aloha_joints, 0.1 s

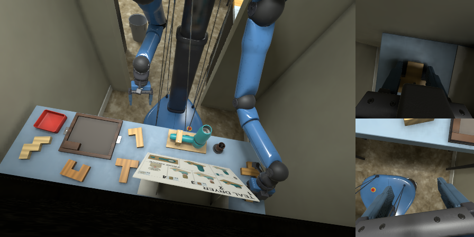R joints 4 -46 142 0 -76 160, 240 -227 34, 34 -2 -94, 26 -96 12, 94. L joints 18 26 74 8 -78 -21, 653 367 26, 38 -2 -92, -6 -100 0, 52. Torso joints 702. Base. Camera 717 -63 834, -46 6 -89, -11 99 12
[0.310, 0.453, 1.284, 0.142, -1.366, -0.375, 0.55, 0.071, -0.805, 2.479, 0.000, -1.325, 2.791, 1.00, 0.702, 0.000, 0.000, 0.000]

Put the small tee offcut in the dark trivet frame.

[0.310, 0.453, 1.275, 0.141, -1.358, -0.376, 0.55, 0.071, -0.804, 2.479, 0.000, -1.325, 2.791, 1.00, 0.702, 0.000, 0.000, 0.000]
